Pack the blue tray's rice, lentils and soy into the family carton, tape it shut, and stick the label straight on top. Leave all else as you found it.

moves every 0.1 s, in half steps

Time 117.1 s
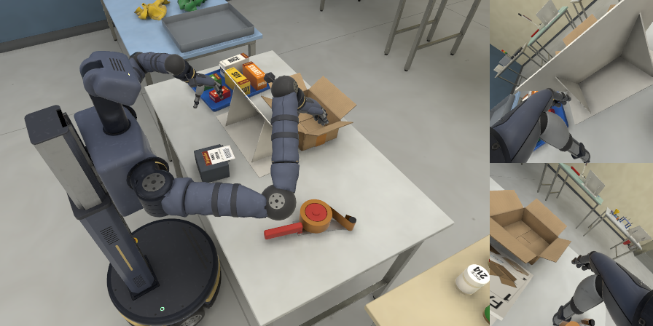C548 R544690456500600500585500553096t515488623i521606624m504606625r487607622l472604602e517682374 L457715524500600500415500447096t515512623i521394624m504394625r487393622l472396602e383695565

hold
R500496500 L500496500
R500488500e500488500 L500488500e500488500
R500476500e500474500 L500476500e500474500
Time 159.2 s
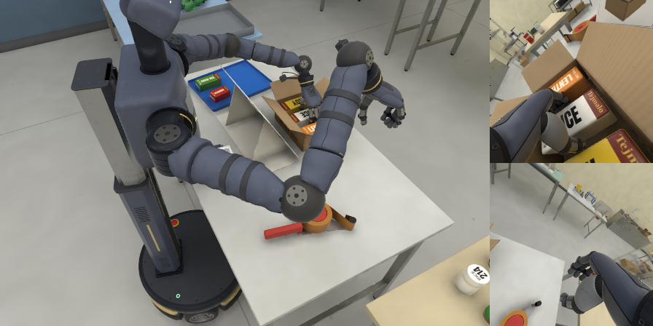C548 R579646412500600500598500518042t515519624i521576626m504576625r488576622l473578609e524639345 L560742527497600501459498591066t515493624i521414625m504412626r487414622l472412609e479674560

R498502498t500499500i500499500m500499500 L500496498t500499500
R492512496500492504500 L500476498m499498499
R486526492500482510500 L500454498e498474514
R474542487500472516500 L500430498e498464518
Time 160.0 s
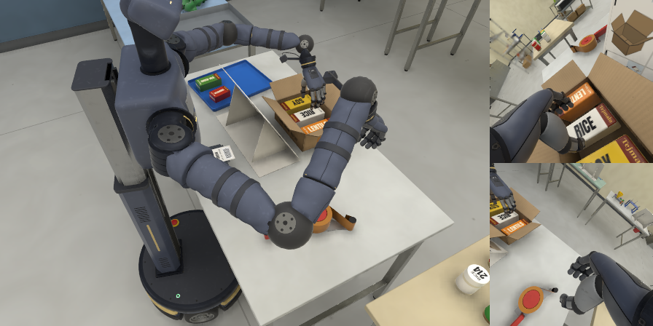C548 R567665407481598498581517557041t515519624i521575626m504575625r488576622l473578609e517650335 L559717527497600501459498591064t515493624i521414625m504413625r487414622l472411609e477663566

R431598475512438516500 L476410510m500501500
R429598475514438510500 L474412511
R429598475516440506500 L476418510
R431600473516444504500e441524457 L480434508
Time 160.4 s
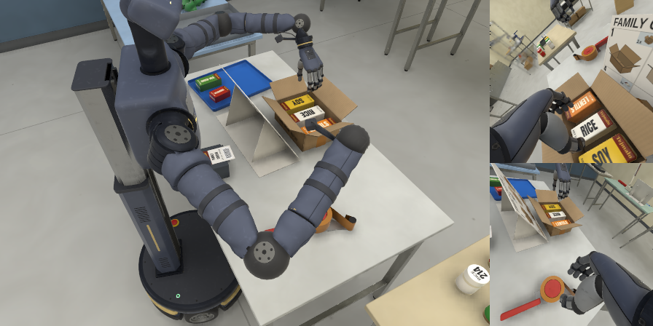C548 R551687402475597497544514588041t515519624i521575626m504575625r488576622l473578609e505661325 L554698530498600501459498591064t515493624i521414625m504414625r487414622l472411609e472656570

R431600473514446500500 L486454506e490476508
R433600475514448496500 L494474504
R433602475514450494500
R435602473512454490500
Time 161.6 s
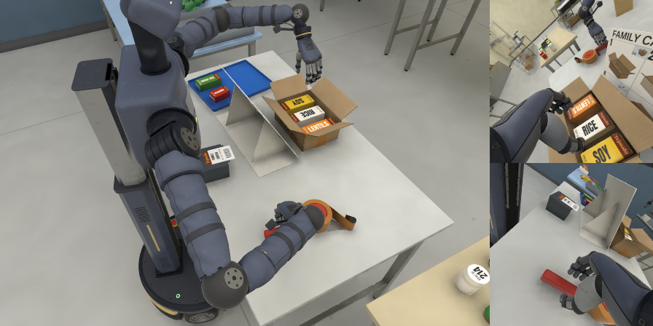C548 R524740391491600498476500597041t515519624i521575626m504575625r488576622l473578609e485669315 L552692531497600501459498591064t515493624i521414625m504414625r487414622l472411609e471653571

hold
R502504500
R502522500
R500542500
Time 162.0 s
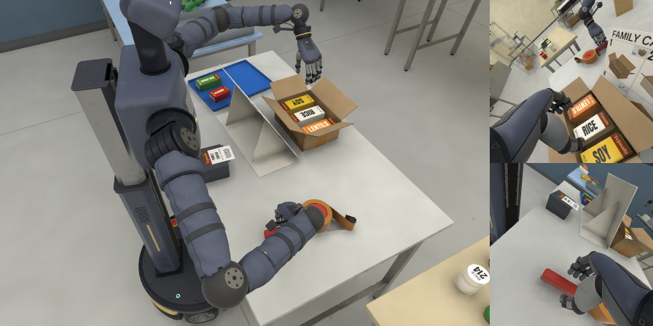C548 R524742391491600498476500597041t515519624i521575626m504575625r488576622l473578609e486670315 L552692531497600501459498591064t515493624i521414625m504414625r487414622l472411609e471653571

R498548500
R500546500
R500536498
R498526500
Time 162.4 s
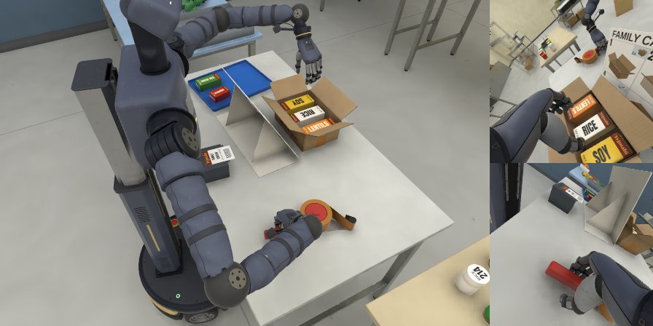C548 R524752391491600498476500597041t515519624i521575626m504575625r488576622l473578609e486675317 L552692530497600501459498591064t515493624i521414625m504414625r487414622l472411609e471653571

R500514500
hold
hold
R500502500
R500504500
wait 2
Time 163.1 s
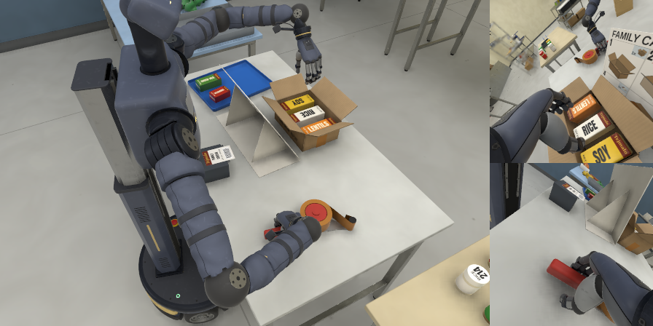C548 R524754391492600498476500597041t515519624i521575626m504575625r488576622l473578609e486676318 L552692531497600501459498591064t515493624i521414625m504414625r487414622l472411609e471653571

R500504498t500504500i500495500m500496501r500495500l500496500
hold
Rt500504500i500494500r500495500l500496500
Rt500503500i500494500m500495500r500495500l500496500
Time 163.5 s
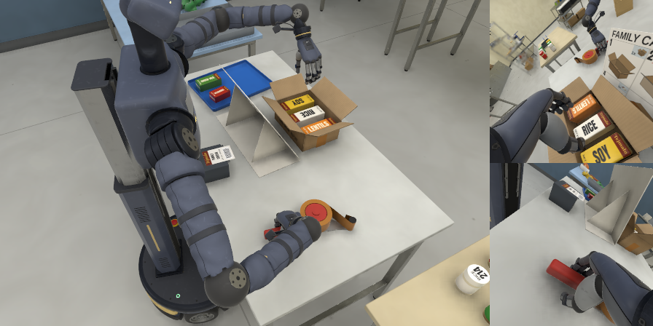C548 R524754391492600499476499597033t515523624i521569626m504572625r488571622l472574609e486676318 L552692531497600501459498591064t515493624i521414625m504414625r487414622l472411609e471653571

Rt500503500i500494500m500495500r500495500l500495500
Rt500503500i500499500m500495500r500495500l500495500
Rt500504500m500495500r500495500l500495500
R500504498m500496500r500494500l500495500
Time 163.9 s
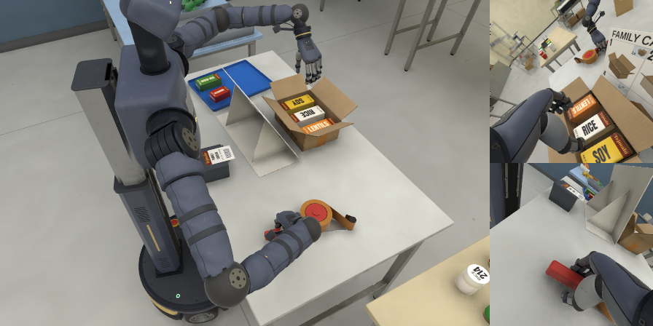C548 R524754391492600499476499597025t516526624i521567626m504566625r488565622l472567609e486676318 L552692531497600501459498591064t515493624i521414625m504414625r487414622l472411609e471653571

Rt499504500m500496500r500500499l500495500
Rt499504500m500496501l500494500
Rt500504500r500502500l500494500
Rt500499500m500496501l500499500
Rm500495500
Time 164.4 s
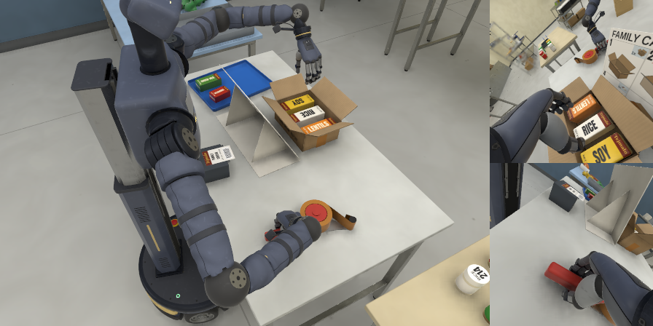C548 R524754391492600499476499597021t515528625i521567626m504562625r488565622l472562610e486676318 L552692531497600501459498591064t515493624i521414625m504414625r487414622l472411609e471653571

R500504496498500500500m500498500
Rt501516496i500492498m500499499r500498499l501498499
Rt503529490i500486496m500496498r500496499
Rt504536485i499482494m500492497r500495499l500497499
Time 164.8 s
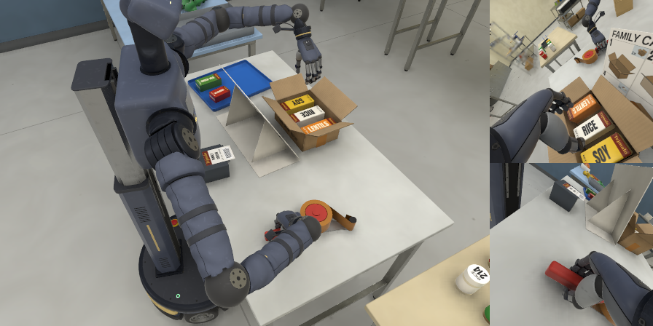C548 R524754391492600498476500597014t516533624i521562625m504561625r487564621l472563609e486676318 L552692531497600501459498591064t515493624i521414625m504414625r487414622l472411609e471653571

R500504498t503531486m500490496
Rt502526489i499483494r500496499l501496499
Rt500516493m500497499r500497499l502494499
hold
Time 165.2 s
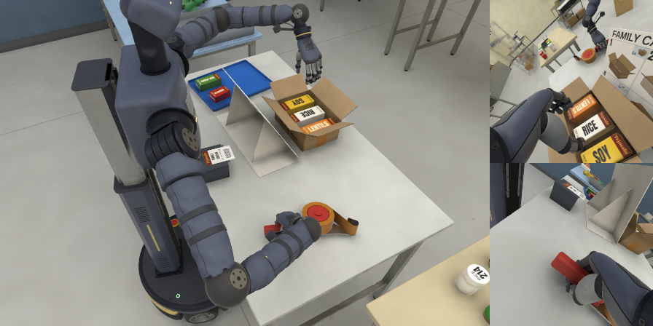C548 R524754391492600498476500597000t517546620i520558623m504552621r487558620l472562609e486676318 L552692530497600501459498591064t515493624i521414625m504414625r487414622l472411609e471653571

Ri500486495m500498500
hold
Rt499510498i500487494m501488492r501487494l503489497
Rt500513496
Ri500487494m501488492r502488493
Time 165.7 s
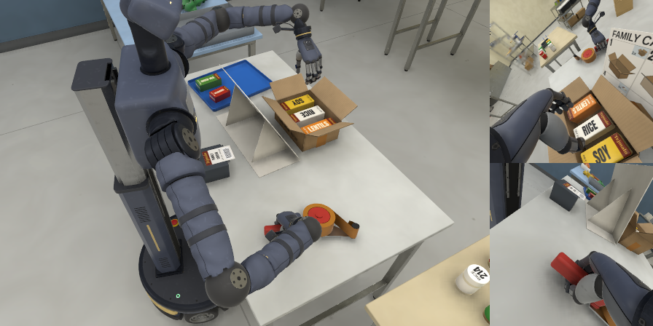C548 R524754391491600498476500597000t517543622i521554621m504545617r488548615l473556608e486676318 L552692531497600501459498591064t515493624i521414625m504414625r487414622l472411609e471653571

Rt501517493i499487493m501489491r502489492l502495498
Rm500489490r501489492l501498499
Rt499516493m499489490r501489492l501498499
Ri499488493m499490490r501489491l501497499
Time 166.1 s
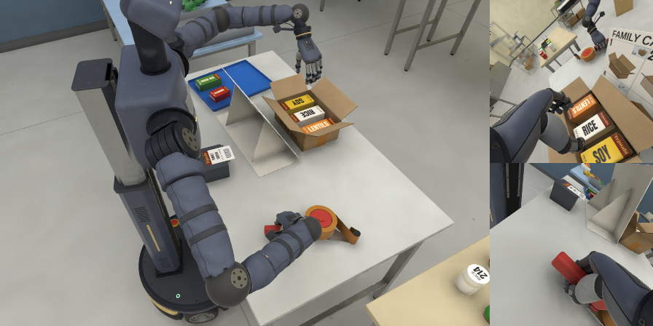C548 R524754391491600497476500597000t518542622i521552620m505541613r490542611l473554607e486676318 L552692531497600501459498591064t515493624i521414625m504414625r487414622l472411609e471653571

Rm499490490l502497499
hold
hold
Rt498484501i498488493m501493492r501491491l505490495
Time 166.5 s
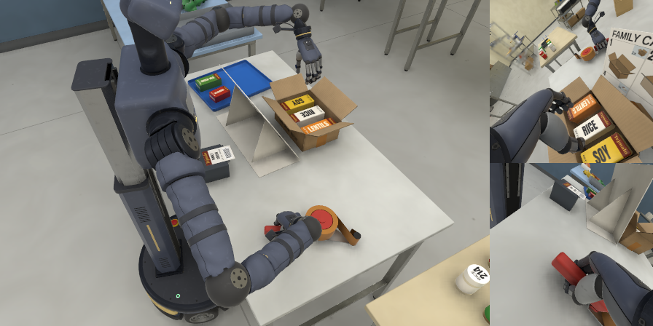C548 R524754391491600497476501597000t518541622i522551619m505539610r490539608l475552606e486676318 L552692531497600501459498591064t515493624i521414625m504414625r487414622l472411609e471653571

Rt497475503m501491490
Rt495469504r501492492l504490494
Rt495470501r501496496l504491493
Rt495468498r501496495l504491493
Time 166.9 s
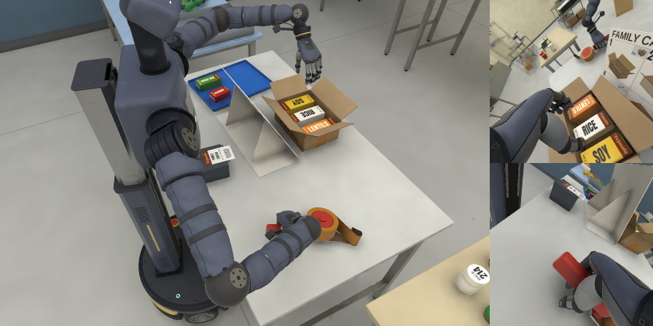C548 R524754391492600497476501597012t513508626i520539612m506530600r491529598l479539599e486676318 L552692531497600501459498591064t515493624i521414625m504414625r487414622l472411609e471653571

Rt496471494l504493494
Rt497478494l503496496
Rt496482492
Rt495484491
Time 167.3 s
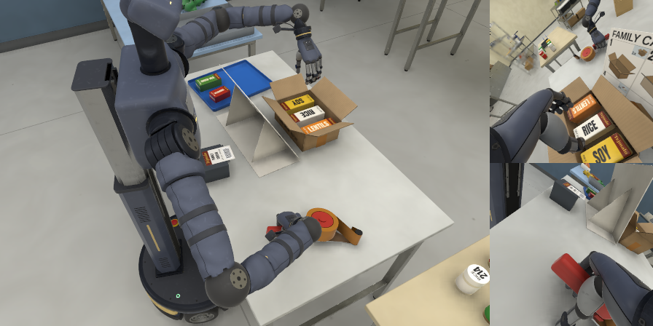C548 R524755391492600498476500597041t508478618i520539612m506530600r492527595l480535596e486676318 L552692530497600501459498591064t515493624i521414625m504414625r487414622l472411609e471653571

Rt498488493
Rt501500501
Rt503512507
Rt501511505i500496495m500502497r500502498l502498496
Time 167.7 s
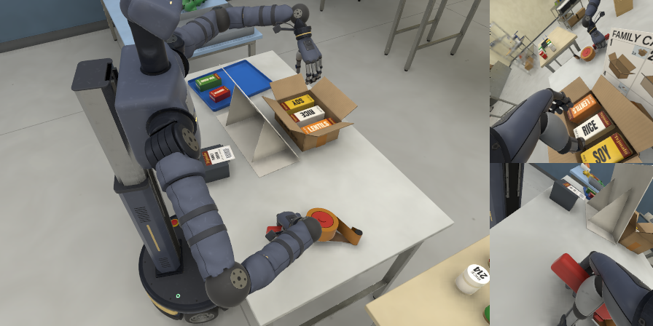C548 R524755391491600498476500597040t508479619i520539612m506530600r492527595l480535596e486676318 L552692530497600501459498591064t515493624i521414625m504414625r487414622l472411609e471653571

Rt498505502i500494494m500496492r500496491l504496494
Rt497499499i500494494m500496492r500496491
Ri499496494m500496491r500496491
Rt499500499r500496491
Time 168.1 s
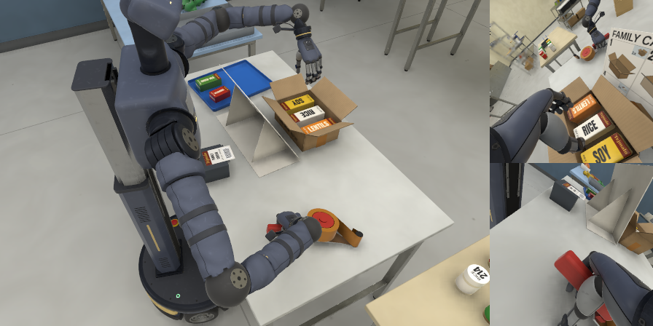C548 R524755391491600498476500597034t506480619i520532603m506526589r492524587l481532591e486676318 L552692531497600501459498591064t515493624i521414625m504414625r487414622l472411609e471653571

Rt500503501i499498496m500500495r500498493l502499498
Ri499499496m500501496r500499494
Ri500499496m500501496r500500495l502500500
Rt499503501i500499496m500501496r500500495
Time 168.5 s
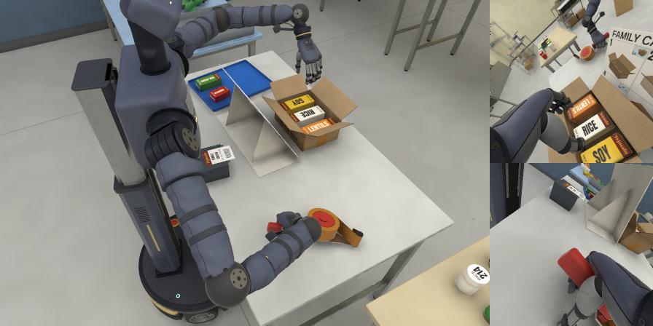C548 R524755391491600498476500597030t506483620i519530598m506527584r492524582l481530590e486676318 L552692531497600501459498591064t515493624i521414625m504414625r487414622l472411609e471653571

Rt498504501i500499496m500501496r501499494
Ri500499496m500502496r501499493
Ri500500496m500502496r501499492
Ri500500496m499502496r500498492
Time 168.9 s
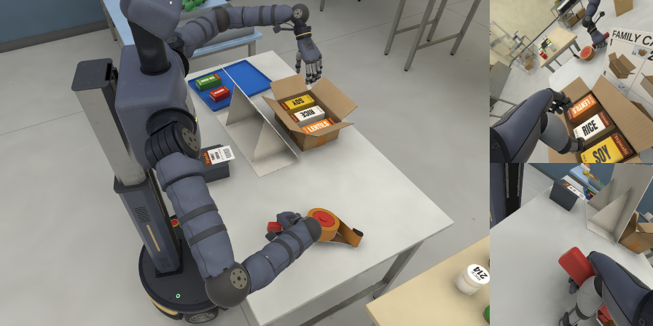C548 R524755391491600498476500597027t504487621i519529593m506529579r492524579l481530590e486676318 L552692530497600501459498591064t515493624i521414625m504414625r487414622l472411609e471653571

Ri500500496m499502496
Ri500500496m499501496
Ri500500496m500501495
R500496500i500500496
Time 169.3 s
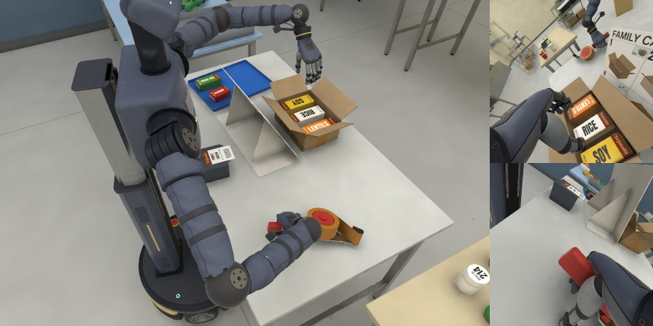C548 R524755391491600498476500597028t504487621i519529588m505530577r492523577l481530590e486676318 L552692530497600501459498591064t515493624i521414625m504414625r487414622l472411609e471653571

Ri500501496
hold
hold
hold
Rt498520503i500501496
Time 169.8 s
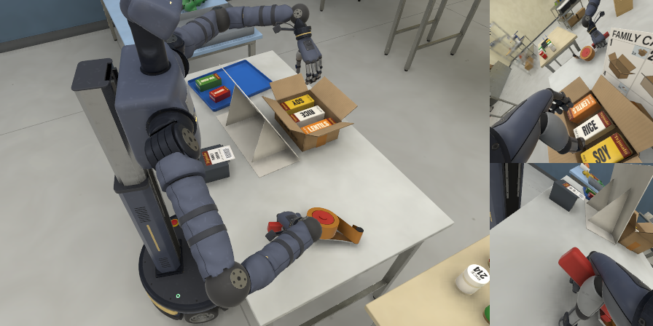C548 R524754391491600498476500597028t504488621i519530584m505530577r492523577l481530590e486676318 L552692530497600501459498591064t515493624i521414625m504414625r487414622l472411609e471653571

Rt498523503
Rt496524502i500501496
Rt493512500i500501496
Rt495506500i500501496m500501496r500499495
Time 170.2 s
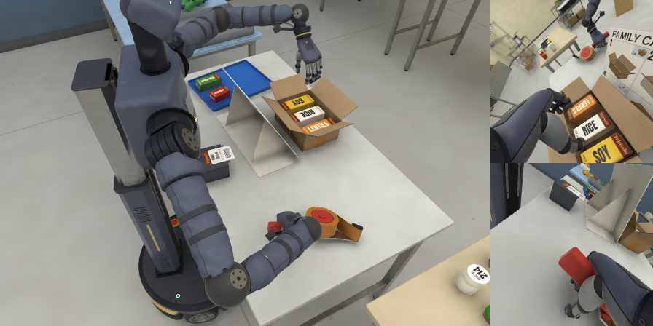C548 R524754390491600497476500597008t498508623i519532578m505530577r492523577l481530590e486676318 L552692530497600501459498591064t515493624i521414625m504414625r487414622l472411609e471653571

Rt498502500i500501496m500501495r500499494
Rt501501500i500502496r500499494
hold
Ri501502496
hold
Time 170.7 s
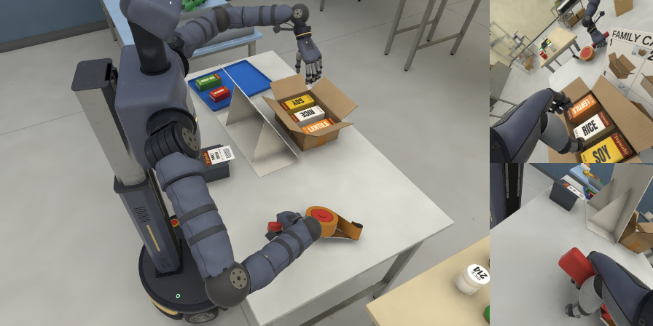C548 R524754391491600497476500597009t498508623i520534575m505530576r492523576l481530590e486676318 L552692531497600501459498591064t515493624i521414625m504414625r487414622l472411609e471653571

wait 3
R500502502
hold
R500502500
hold
hold
R500482500e502484494
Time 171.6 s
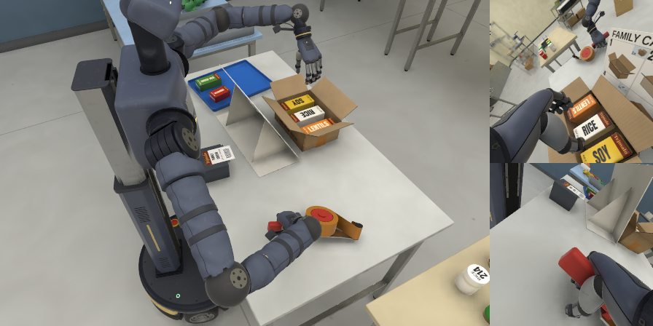C548 R524754391491600497476501597009t498508623i520534575m505530576r492523576l481530590e486676318 L552692531497600501459498591064t515493624i521414625m504414625r487414622l472411609e471653571

R500460500
R500438500t499503500
R500420500t497506499
R500412500l502500499
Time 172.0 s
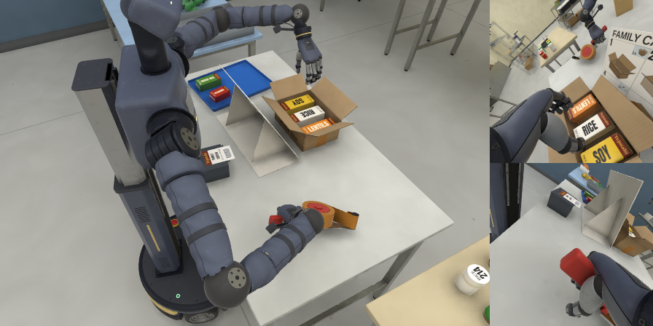C548 R524742391491600497476500597006t497511623i520533574m505530576r492523575l481530590e486670315 L552692531497600501459498591064t515493624i521414625m504414625r487414622l472411609e471653571

R500414502t499504500l502499498
R500430500t501500501l503498497
R500448500t502499501l503498496
R500472500
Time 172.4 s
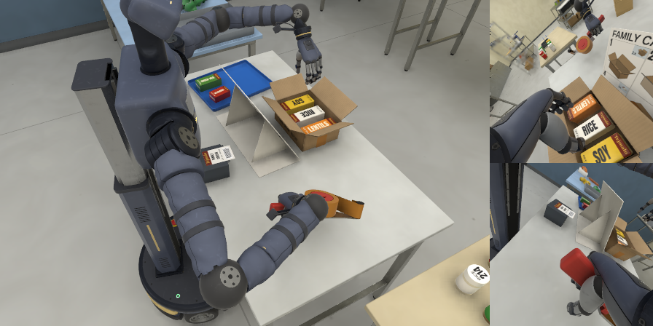C548 R524727391491600497476500597005t497511623i520533574m505530576r492523575l482529589e485664313 L552692531497600501459498591064t515493624i521414625m504414625r487414622l472411609e471653571

R500490500
hold
hold
R500498500502500496500 B500500498
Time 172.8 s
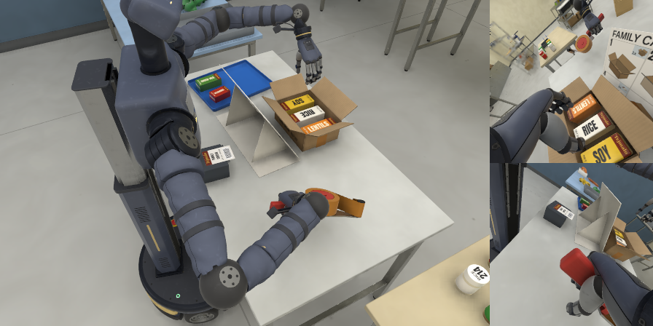C548 R524726391490599497476500597006t497511623i520533574m505530576r492523575l482529588e485664313 L552692530497600501459498591064t515493624i521414625m504414625r487414622l472411609e471653571

B500500491
B499500480
R498498500502500496500 L500500496 B498500468
R498498498 B497500458
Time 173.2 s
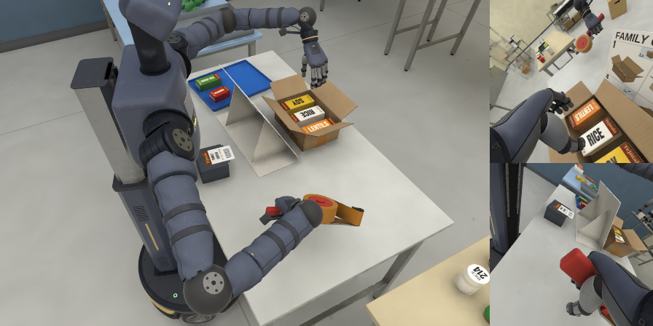C548 R520726384491600498483500598006t497511623i520533574m505530576r492523575l482529588e478664310 L558692521497600501466498594064t515493624i521414625m504414625r487414622l472411609e477653568

B497500450
B497500442
L500498500500502500500 B496500435
B495500430
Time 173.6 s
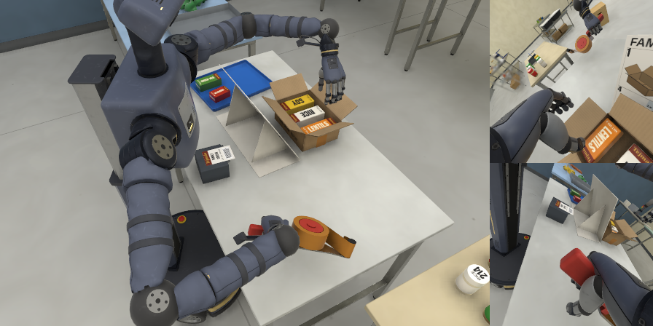C548 R507726368491600500501500600006t497511623i520533574m505530576r492523575l482529588e453663303 L569692496497600501484498599064t515493624i521414625m504414625r487414622l472411609e497653557

R498496498 L498498498 B495500425
B495500421
B495500419
L500500500 B495500419
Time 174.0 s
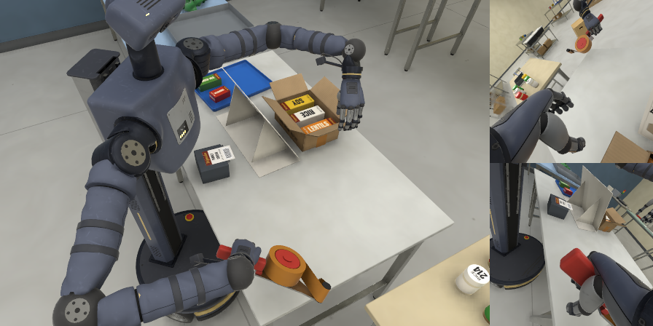C548 R486726350491600502524500597006t497511623i520533574m505530576r492523575l482529588e419663300 L576692460498600502508498600064t515493624i521414625m504414625r487414622l472411609e521653537

B495500421
B495500424
B495500428
B495500433
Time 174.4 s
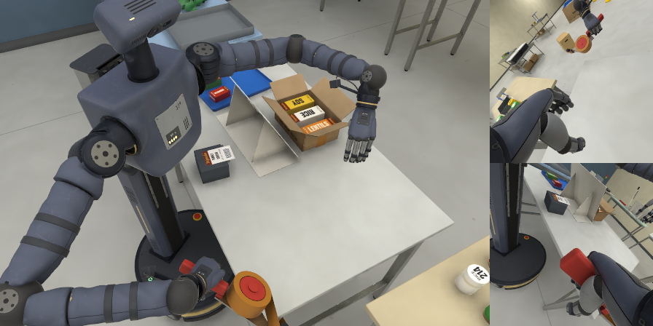C548 R463726339492600504545500589006t497511623i520533574m505530576r492523575l482529588e386663305 L575692426498600503529498596064t515493624i521414625m504414625r487414622l472411609e539653513

B495500440
L500500504 B496500448
R502496502498500496500 B497500457
B498500467
